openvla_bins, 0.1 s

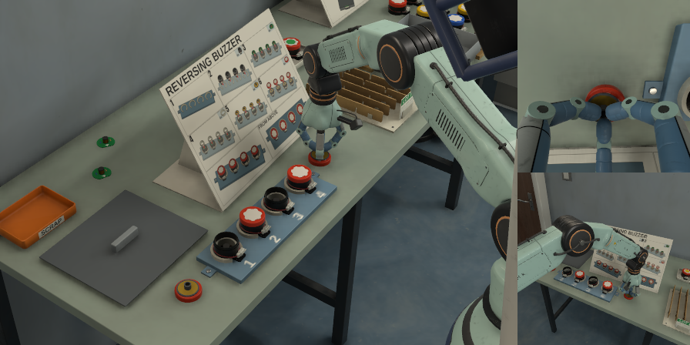R 143 -48 1942, 1 78 63, -91 26 -31, 8, tips 0 -12 132, 10 6 132, -10 6 132. Base. Camera 1996, 1 -78 -62

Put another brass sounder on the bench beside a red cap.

128 128 128 128 128 128 24 128 126 128 130 129 128 126 129 128 128 128 128
